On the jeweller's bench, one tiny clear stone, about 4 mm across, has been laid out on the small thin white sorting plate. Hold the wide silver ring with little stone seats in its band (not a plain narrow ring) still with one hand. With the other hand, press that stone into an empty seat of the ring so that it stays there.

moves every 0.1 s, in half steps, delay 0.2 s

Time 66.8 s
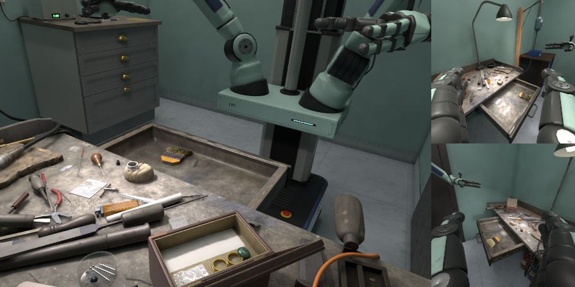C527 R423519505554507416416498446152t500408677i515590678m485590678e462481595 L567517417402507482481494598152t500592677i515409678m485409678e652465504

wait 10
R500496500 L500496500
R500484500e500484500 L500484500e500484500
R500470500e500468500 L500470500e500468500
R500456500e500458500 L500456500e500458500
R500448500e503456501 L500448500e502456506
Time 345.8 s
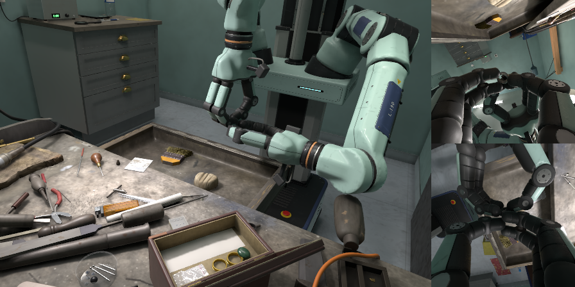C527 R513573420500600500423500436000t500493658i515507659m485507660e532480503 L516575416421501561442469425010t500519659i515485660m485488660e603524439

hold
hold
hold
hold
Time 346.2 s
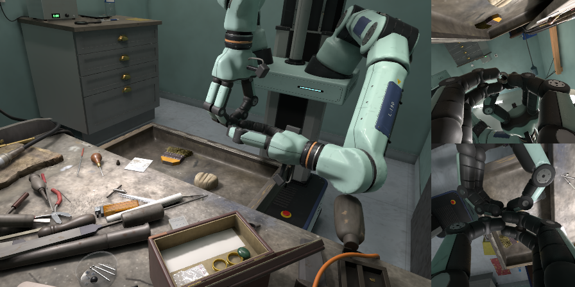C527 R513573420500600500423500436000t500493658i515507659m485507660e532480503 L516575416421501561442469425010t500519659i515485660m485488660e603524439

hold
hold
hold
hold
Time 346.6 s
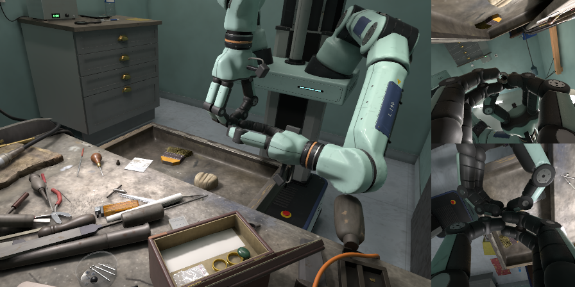C527 R513573420500600500423500436000t500493658i515507659m485507660e532480503 L516575416421501561442469425010t500519659i515485660m485488660e603524439

hold
hold
hold
hold
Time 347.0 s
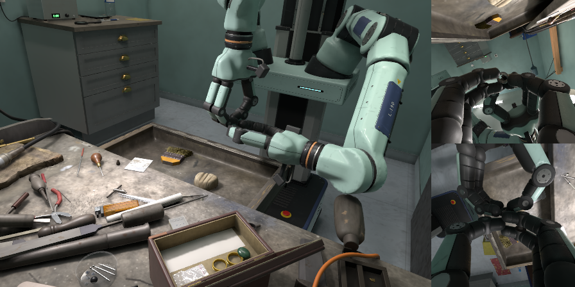C527 R513573420500600500423500436000t500493658i515507659m485507660e532480503 L516575416421501561442469425010t500519659i515485660m485488660e603524439

hold
hold
hold
R501504502
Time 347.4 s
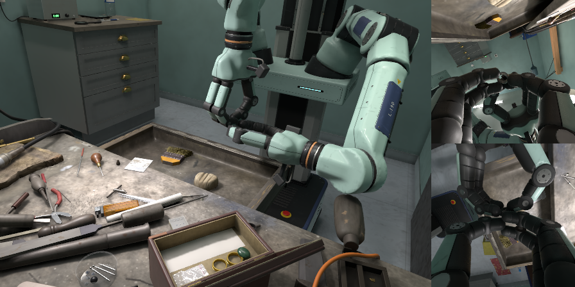C527 R513573420500600500423500436000t500493658i515507659m485507660e532480503 L516575416421501561442469425010t500519659i515485660m485488660e603524439

hold
hold
hold
hold
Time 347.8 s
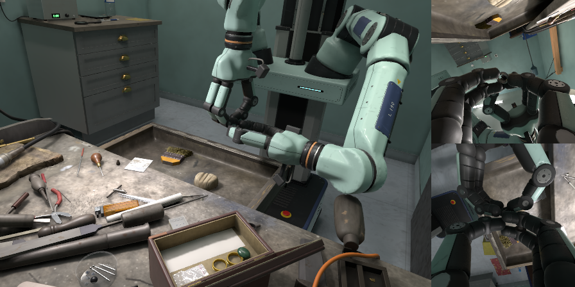C527 R513573420500600500423500436000t500493658i515507659m485507660e532479503 L516575416421501561442469425010t500519659i515485660m485488660e603524439

R501504502
hold
hold
hold
R500504500
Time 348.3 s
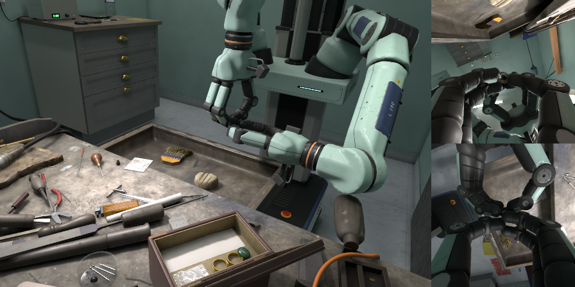C527 R513573420500600500423500436000t500493658i515507659m485507660e532479503 L516575416421501561442469425010t500519659i515485660m485488660e603524439

hold
hold
R501504502
hold
hold
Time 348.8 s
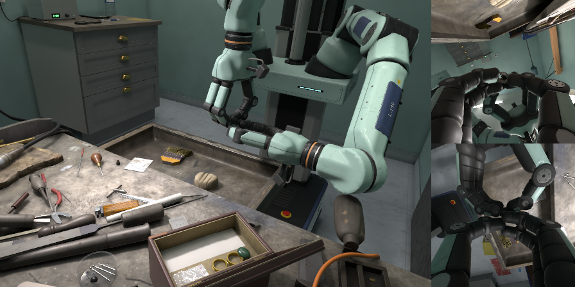C527 R513573420500600500423500436000t500493658i515506659m485507660e532480503 L516575416421501561442469425010t500519659i515485660m485488660e603524439

R501506502
hold
hold
hold
hold
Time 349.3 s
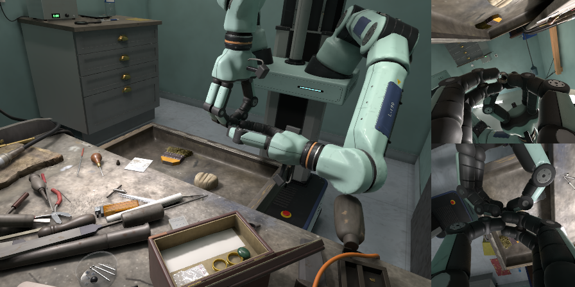C527 R513573420500600500423500436000t500493658i515506659m485507660e532479503 L516576416421501561442469425010t500519659i515485660m485488660e603524439

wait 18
Li500508495
hold
hold
R501500502
R501490502
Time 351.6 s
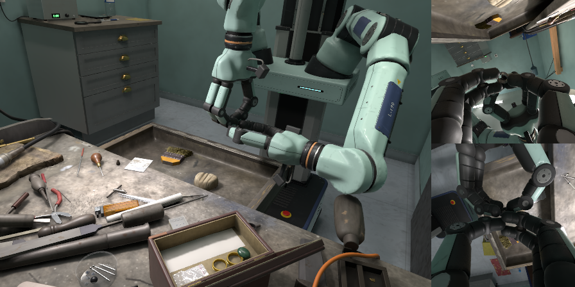C527 R513573420500600500423500436000t500493658i515506659m485507660e532479503 L516576416421501561442469425010t500519659i515485660m485488660e603524439

R495486508
R483484517 Li500507496m500503498
R476498526 Lt500497499i500506497m500502499
R475520531
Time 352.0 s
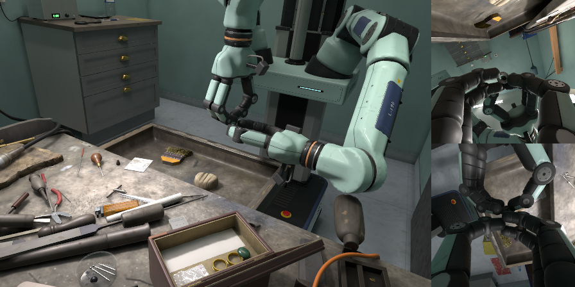C527 R512571422500600500423500436000t500493658i515507660m485507660e531477505 L516575416421501561442469425010t500519659i515485660m485488660e603523439

R485542527
R492554520e507506497
R497560516
R499560513
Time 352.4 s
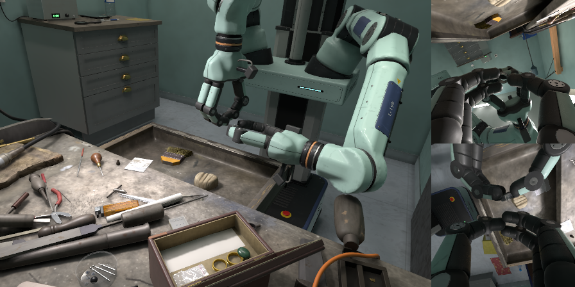C527 R508578427500600500423501436000t500493658i515507660m485507660e531475506 L516575416421501561442469425010t500519659i515485660m485488660e603524439

R502560510
R505562509
R505552507
R502536506
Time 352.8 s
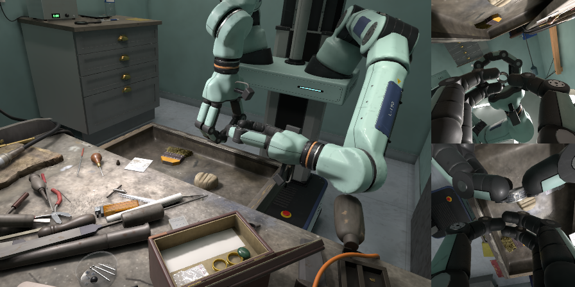C527 R509593430500600501423501436000t500493658i515507660m485507660e531479503 L516575416421501561442469425010t500519659i515485660m485488660e603523439

R501518502
hold
hold
R501500502
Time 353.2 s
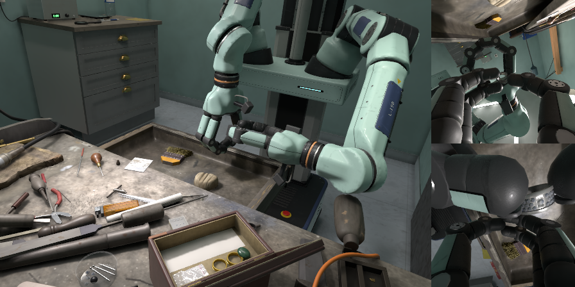C527 R509597430500600501423500436000t500493658i515507660m485507660e531481502 L516575416421501561442469425010t500519659i515485660m485488660e603523439

hold
hold
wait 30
R499484498
R499466496
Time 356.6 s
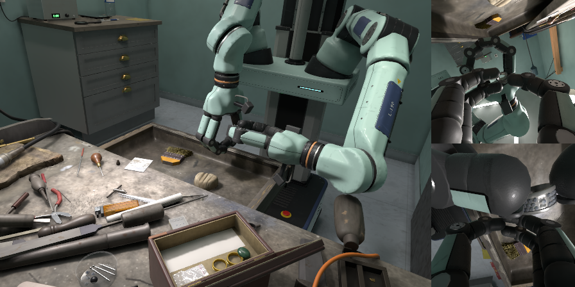C527 R509596430500600501423500436000t500493658i515507660m485507660e531481503 L516575416421501561442469425010t500519659i515485660m485488660e603524439

R495450493
R495444493
R496442491497498503500
R498442490495496508500
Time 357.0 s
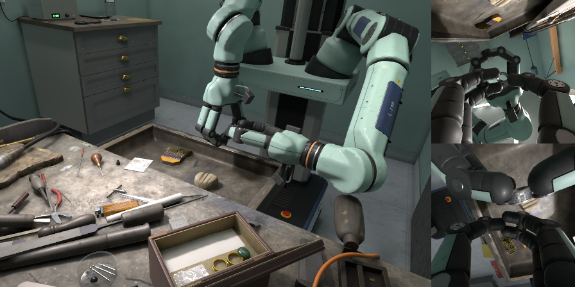C527 R508587429500600500423500436000t500493658i515507660m485507660e531477504 L516575416421501561442469425010t500519659i515485660m485488660e603524439

R503442490493496511500
R505442485492494512500
R511450479491494510500
R517460472492496507500
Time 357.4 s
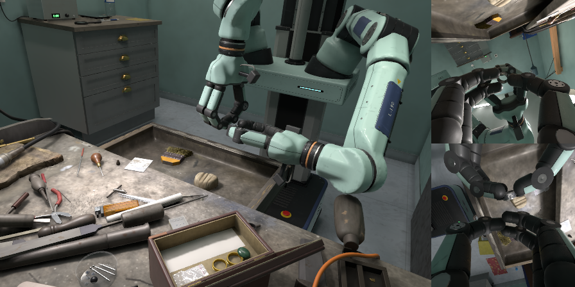C527 R508575426493600495426492433000t500493658i515507660m485507660e535471508 L516575416421501561442469425010t500519659i515485660m485488660e603524439

R519476471
R517492477499500503500
R510504486
R508508493
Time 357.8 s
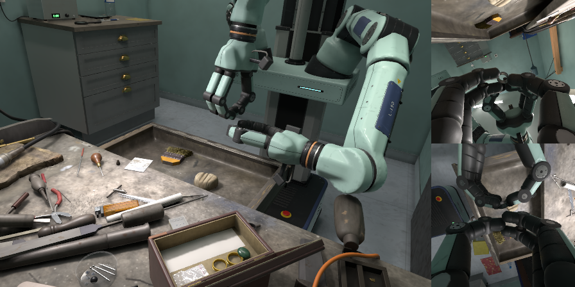C527 R512569421490599491427487433000t500493658i515507660m485507660e538471508 L516575416421501561442469425010t500519659i515485660m485488660e603524439

R504510499
R500508500
R500506500
R500504500
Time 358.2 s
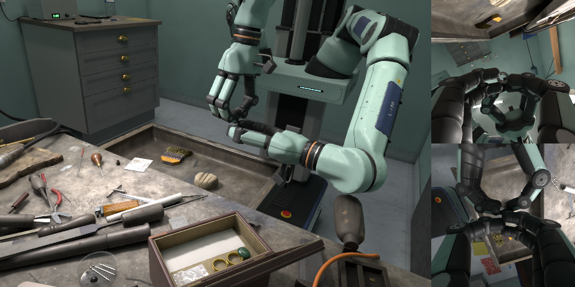C527 R513571420490599491427486433000t500493658i515507660m485507660e539473508 L516575416421501561442469425010t500519659i515485660m485488660e603524439

hold
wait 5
R500502500
R500504500
hold
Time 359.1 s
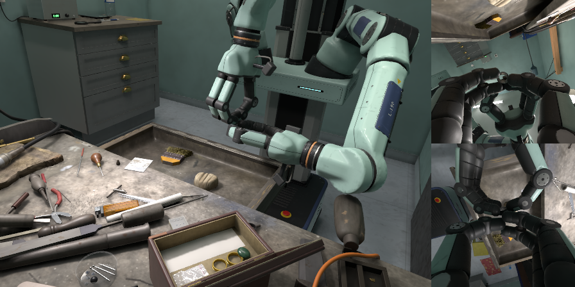C527 R513572419490599491427486433000t500493658i515507660m485507660e538473507 L516575416421501561442469425010t500519659i515485660m485488660e603524439

hold
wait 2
R501502502
hold
hold
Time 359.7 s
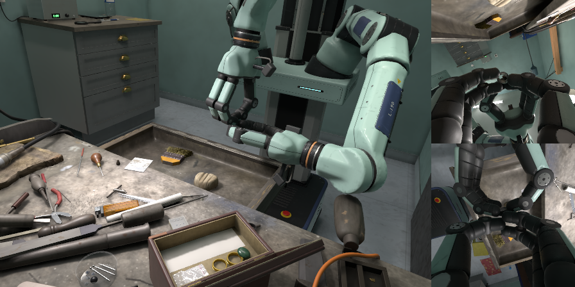C527 R513572419490599491427486433000t500493658i515507660m485507660e538473507 L516575416421501561442469425010t500519659i515485660m485488660e603524439

hold
R500502500
R500504500
hold
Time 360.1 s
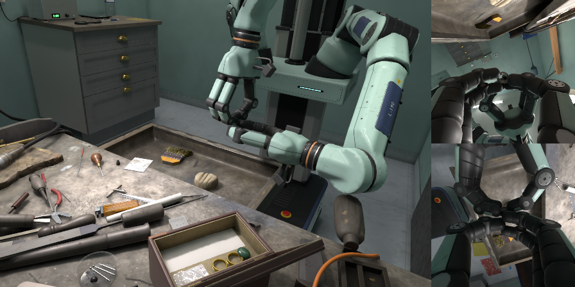C527 R513573420490599491427486433000t500493658i515507660m485507660e539473507 L516575416421501561442469425010t500519659i515485660m485488660e603524439

hold
Lt500496498
Lt500495498i500507496m500503499
hold
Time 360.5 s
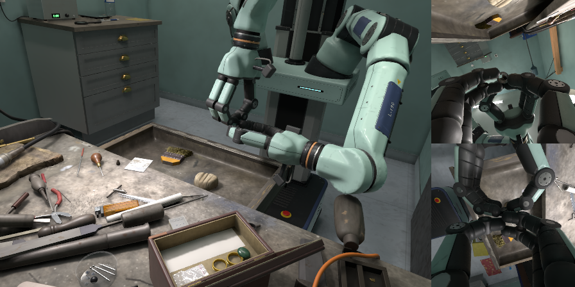C527 R513573420490599491427486433000t500493658i515507659m485507660e539473507 L516575416421501561442469425010t500519659i515485660m485488660e603524439

hold
R500502500
R500504500 Lt500495497
hold
hold
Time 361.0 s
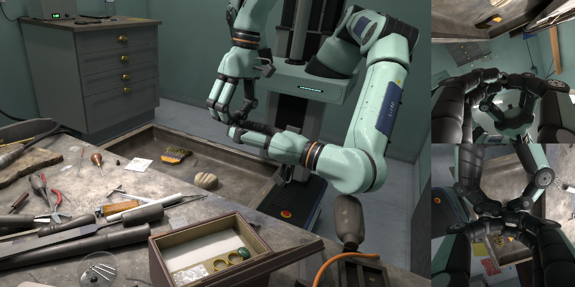C527 R513573420490599491427486433000t500493658i515506659m485507660e538473507 L516575416421501561442469425010t500519659i515485660m485488660e603524439

hold
hold
R500504500
R500506500
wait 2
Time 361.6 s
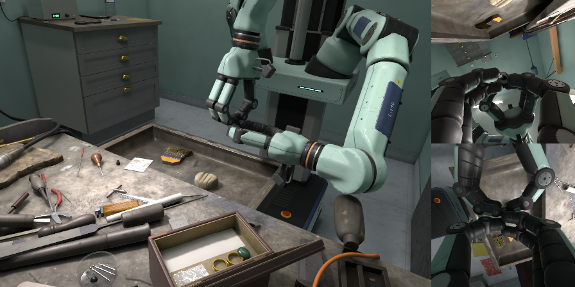C527 R513573419490599491427486433000t500493658i515506658m485507660e538473507 L516576416421501561442469425010t500519659i515485660m485488660e603524439

hold
hold
R501506502
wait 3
R500508500
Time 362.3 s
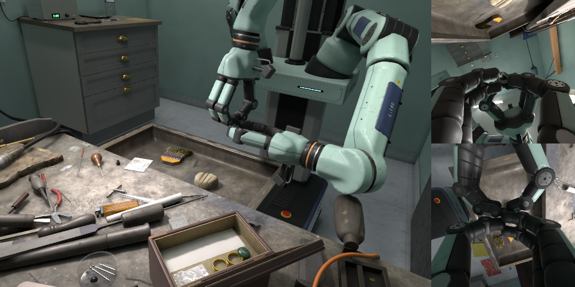C527 R513573420490599491427486433000t500493658i515506658m485507660e538473507 L516576416421501561442469425010t500519659i515485660m485488660e603524439

hold
R501508502
hold
hold
hold
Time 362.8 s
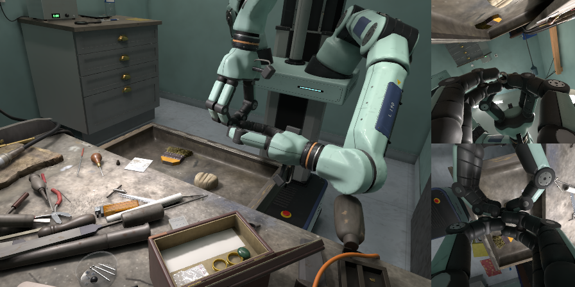C527 R513574419490599490427486433000t500493658i515506658m485507660e538473507 L516576416421501561442469425010t500519658i515485660m485488660e603524439

hold
R501508502
hold
R501510502
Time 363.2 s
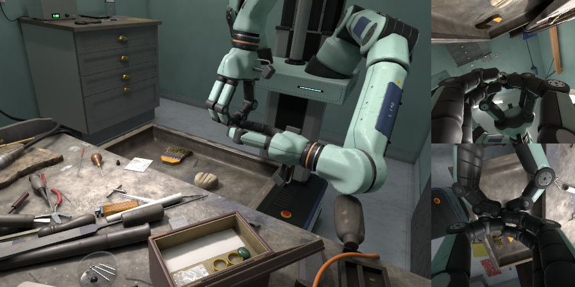C527 R513574419490599490427486433000t500493658i515505657m485507660e538473507 L516576416421501561442469425010t500519658i515484660m485488660e603524439

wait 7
R501504502
R501500502 Lt500496499i500508495m500504498
R501498502
R501496502
R501496502
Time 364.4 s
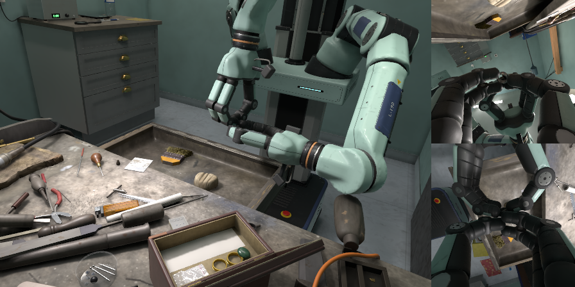C527 R513573419490599491427486433000t500493658i515506658m485507660e538473507 L516575416421501561442469425010t500519659i515485660m485488660e603524439

R500494500
Lt500497498m500503498
R499498498 Lt500497499i500506496m500502499
R499500498
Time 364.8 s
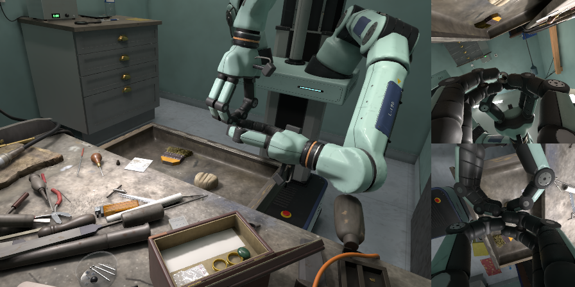C527 R513572419490599491427486433000t500493658i515506659m485507660e538473507 L516575416421501561442469425010t500519659i515485660m485488660e603523439

Li500506497
R500500500
hold
hold
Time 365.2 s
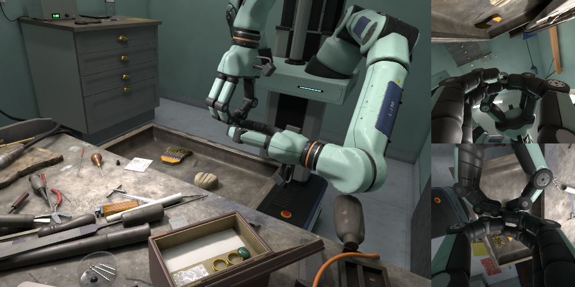C527 R513572419490599491427486433000t500493658i515506659m485507660e538473507 L516575416421501561442469425010t500519659i515485660m485488660e603523439

Re508504499
R500502500
R500504500
hold
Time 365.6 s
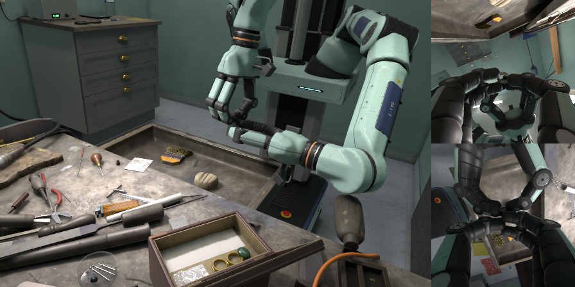C527 R513572419490599491427486433000t500493658i515506659m485507660e539474507 L516575416421501561442469425010t500519659i515485660m485488660e603524439

hold
hold
R500502500
R500504500
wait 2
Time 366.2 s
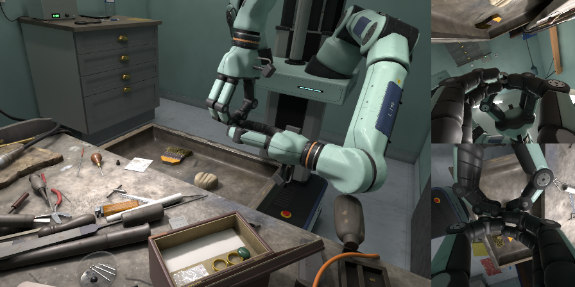C527 R513573419490599491427486433000t500493658i515506659m485507660e539474507 L516575416421501561442469425010t500519659i515485660m485488660e603524439

Lt500496498
Lt500495498i500507496m500503498
hold
hold
hold
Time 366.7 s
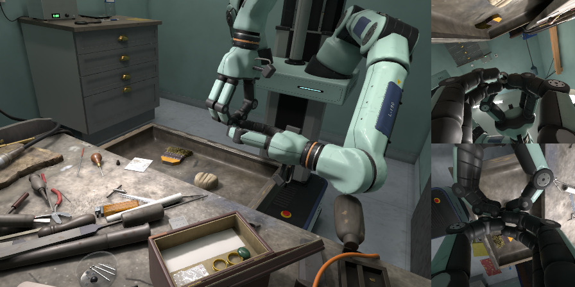C527 R513573419490599491427486433000t500493658i515506659m485507660e539474507 L516575416421501561442469425010t500519659i515485660m485488660e603524439

R500504500
R500506500
hold
R501504502
hold
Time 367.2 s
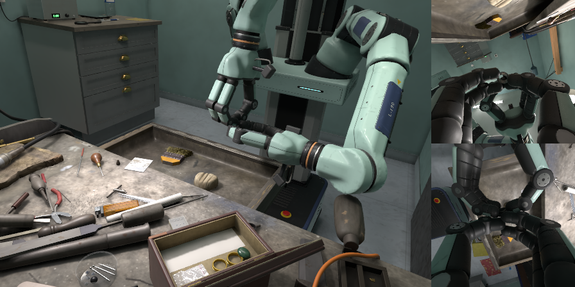C527 R513573419490599491427486433000t500493658i515506658m485507660e539474507 L516576416421501561442469425010t500519659i515485660m485488660e603524439

hold
hold
R500506500
hold
R501506502
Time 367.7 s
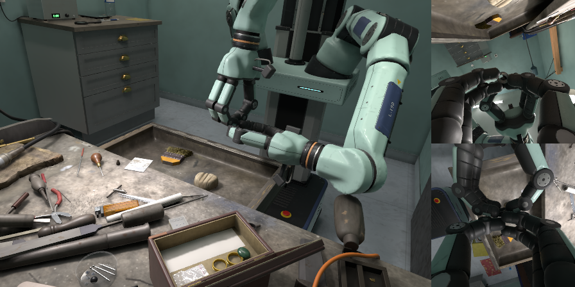C527 R513573419490599491427486433000t500493658i515506658m485507660e539474507 L516576416421501561442469425010t500519659i515485660m485488660e603524439

R501506502
hold
hold
R501508502
R501510502
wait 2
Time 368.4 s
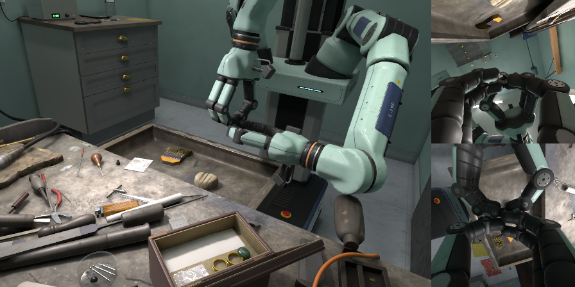C527 R513573419490599490427486433000t500493658i515506658m485507660e539474507 L516576416421501561442469425010t500519659i515485660m485488660e603524439

hold
hold
hold
hold
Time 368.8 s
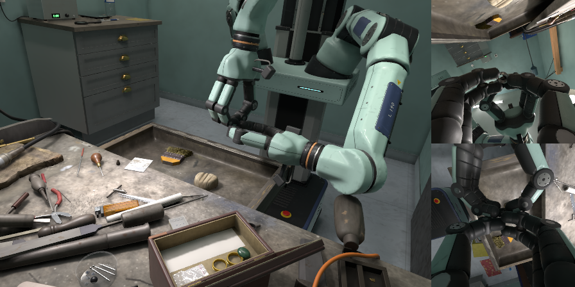C527 R513574419490599490427486433000t500493658i515506657m485507660e539474507 L516576416421501561442469425010t500519659i515485660m485488660e603524439

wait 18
R501502502
R501496502
R500492500
R499486503502500499500
R491484510505502496500 Lt500497498i500507496
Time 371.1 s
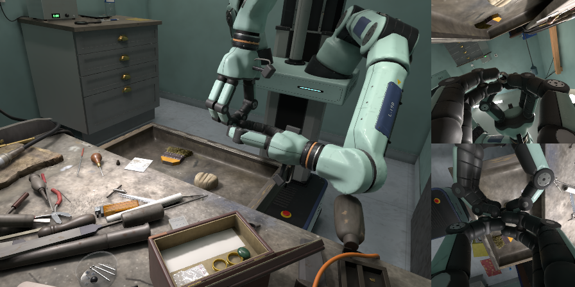C527 R513573419490599491427486433000t500493658i515506658m485507660e539474507 L516575416421501561442469425010t500519659i515485660m485488660e603524439

R481484518508504493500 Lt500497499i500506497m500502499
R476502528512506487500
R480524531513508484500
R485546527508506488500
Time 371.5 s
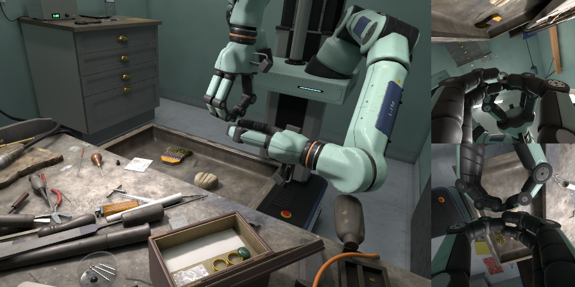C527 R510570422494600495426492434000t500493658i515506659m485507660e534473507 L516575416421501561442469425010t500519659i515485660m485488660e603523439

R495558521
R500562517
R500562513
R502564510
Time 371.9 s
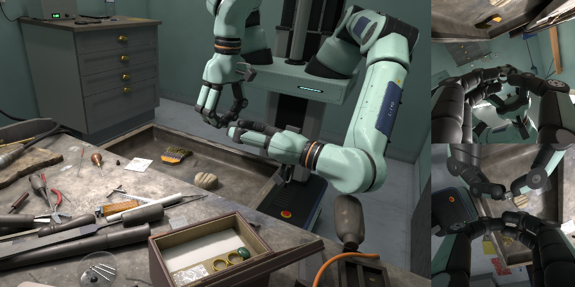C527 R508580428500600500423500436000t500493658i515506659m485507660e531476505 L516575416421501561442469425010t500519659i515485660m485488660e603523439

R504562509
R503550507
R503534503500500500500
R503516501
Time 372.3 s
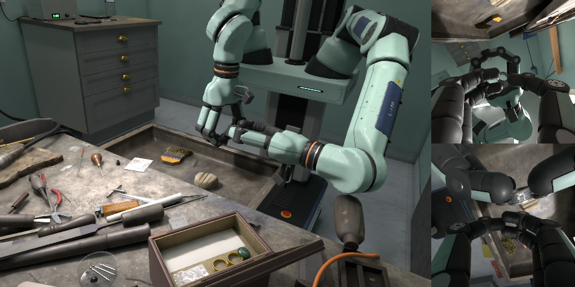C527 R509593430500600500423500436000t500493658i515506659m485507660e531480503 L516575416421501561442469425010t500519659i515485660m485488660e603523439

hold
hold
R500500500
hold
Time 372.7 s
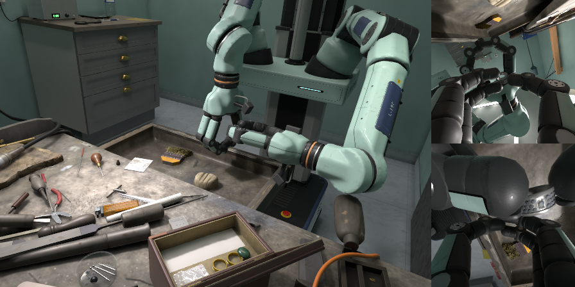C527 R509597430500600501423501436000t500493658i515506659m485507660e531481502 L516575416421501561442469425010t500519659i515485660m485488660e603524439

hold
hold
hold
hold
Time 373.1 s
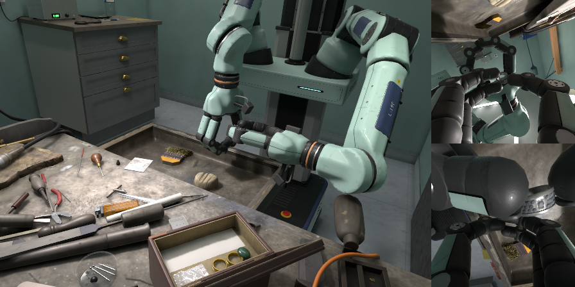C527 R509597430500600501423501436000t500493658i515506659m485507660e531482502 L516575416421501561442469425010t500519659i515485660m485488660e603524439

hold
hold
hold
hold
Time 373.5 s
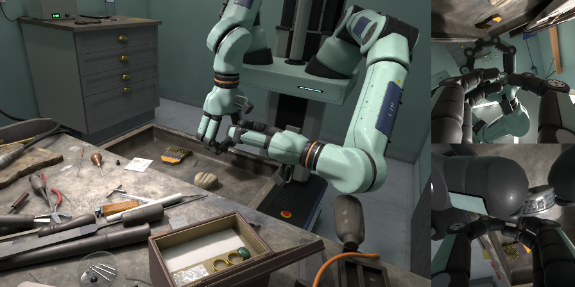C527 R509597430500600501423501436000t500493658i515506659m485507660e531482502 L516575416421501561442469425010t500519659i515485660m485488660e603524439

hold
hold
hold
hold
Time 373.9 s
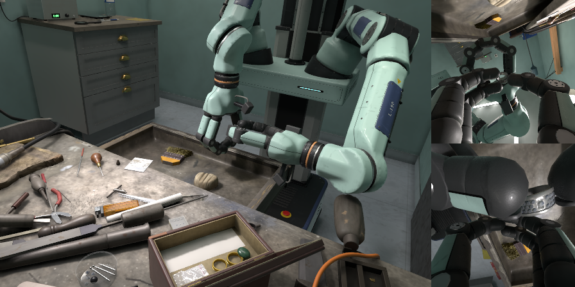C527 R509597430500600501423501436000t500493658i515506659m485507660e531482502 L516575416421501561442469425010t500519659i515485660m485488660e603524439

hold
hold
hold
hold
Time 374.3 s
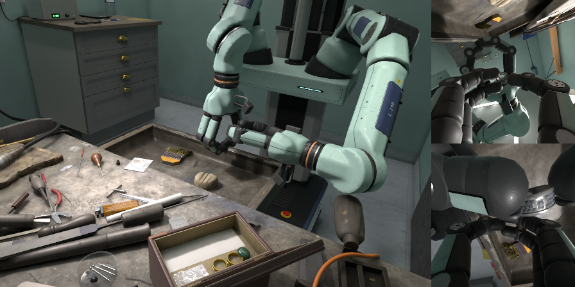C527 R509597430500600501423501436000t500493658i515506659m485507660e531482502 L516575416421501561442469425010t500519659i515485660m485488660e603524439

hold
hold
hold
hold
